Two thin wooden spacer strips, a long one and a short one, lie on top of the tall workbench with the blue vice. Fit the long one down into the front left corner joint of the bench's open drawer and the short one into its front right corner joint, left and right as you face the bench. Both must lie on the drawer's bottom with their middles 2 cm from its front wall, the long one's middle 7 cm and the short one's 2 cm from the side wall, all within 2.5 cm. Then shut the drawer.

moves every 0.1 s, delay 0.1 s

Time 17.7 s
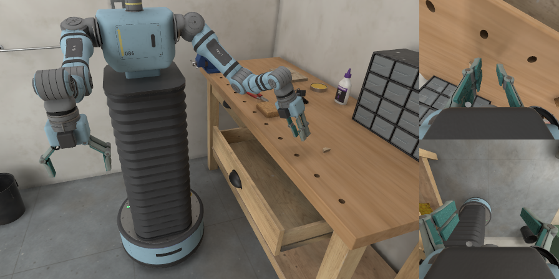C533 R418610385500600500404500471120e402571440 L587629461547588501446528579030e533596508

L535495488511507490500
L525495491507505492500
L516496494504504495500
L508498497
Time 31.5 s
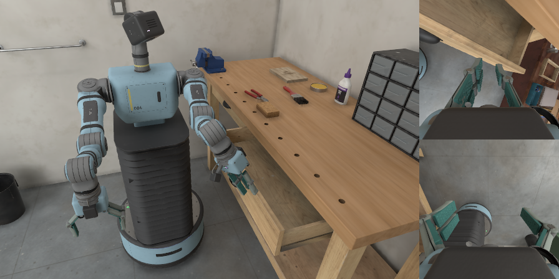C533 R418666385500600500404500471120e402628439 L529648409553585500557465426026e491617466

L493542504506505494500
L498550502
L505545503500500499500
L511534504500500499500
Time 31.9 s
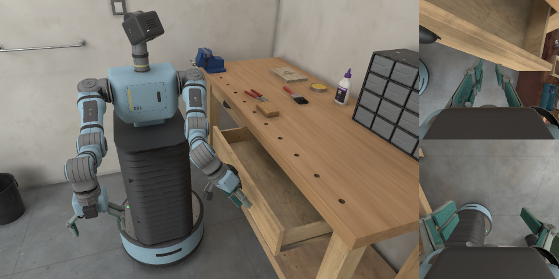C533 R418666385500600500404500471120e402628439 L528665410557582502552466421026e488627467

L519519506500500499500
L526507508500500498500
L534501511501501495500
L544501514503501492500
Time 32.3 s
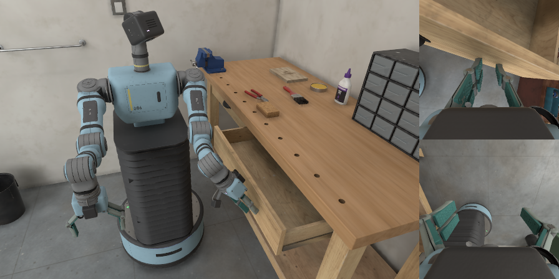C533 R418666385500600500404500471120e402628440 L538672413561579503550465421027e493635470

L548501515503501491500
L547500515503501491500
L545500514503501491500
L543500513503501491500
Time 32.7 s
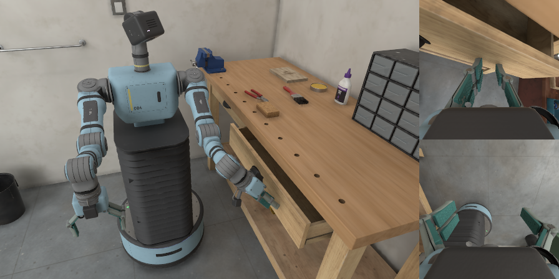C533 R418666385500600500404500471120e402628439 L558673419570571506544463418027e501638474

L542500513504501491500
L539500512504501492500
L533500510503501493500
L526500508501501495500
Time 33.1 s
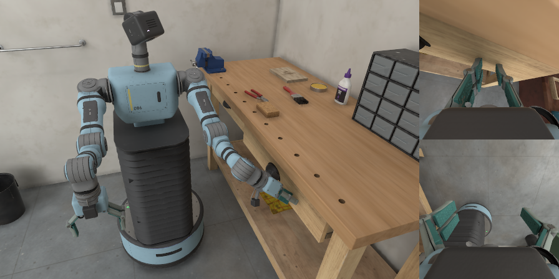C533 R418666385500600500404500471120e402628439 L574673424578562508539462416027e508638476

L518499505
L512499503500500499500
L505500502
R500500500 L501500501
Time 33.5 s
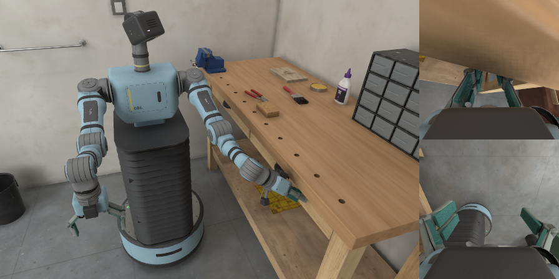C533 R418666385500600500404500471120e402628439 L580673426580560508538461416026e510637476

hold
hold
L490498497500500500509
L479496494500500500526
L468493490
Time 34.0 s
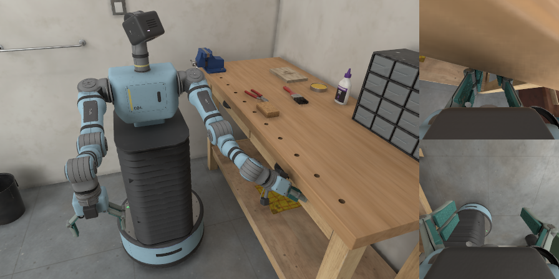C533 R418666385500600500404500471120e402628439 L577672425580560508537461416033e508638476

L461491488500500500525
L460491488
L466493490501500500509
L475495493
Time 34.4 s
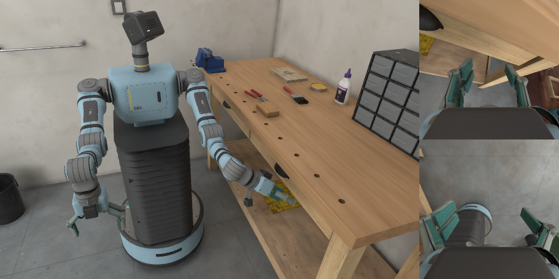C533 R418666385500600500404500471120e402628439 L561669420580560507537461415067e499639473

L485497496
L493498498
L498499500
hold
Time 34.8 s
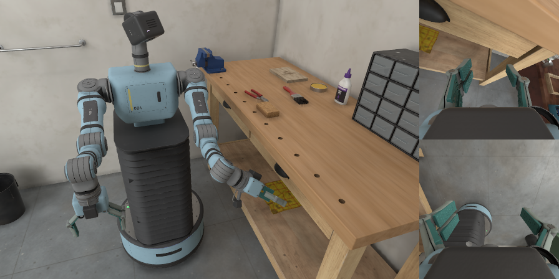C533 R418666385500600500404500471120e402628440 L556668419580560508537462415069e496638472

hold
hold
hold
hold
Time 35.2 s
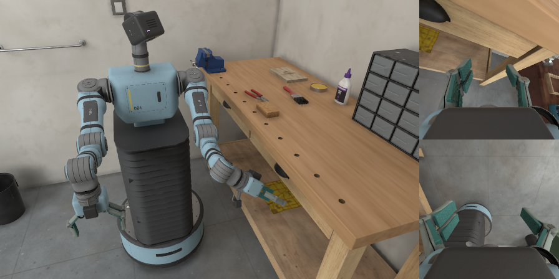C533 R418666385500600500404500471120e402628439 L556668419580560508537462415069e496638472

hold
hold
hold
hold
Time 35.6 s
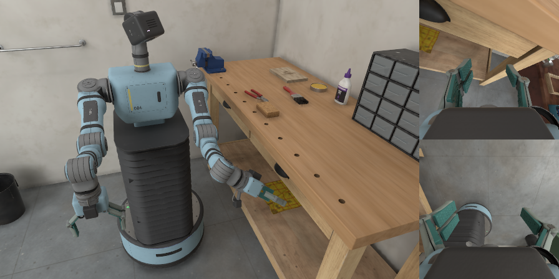C533 R418666385500600500404500471120e402628439 L556668419580560508537462415069e496638472

done
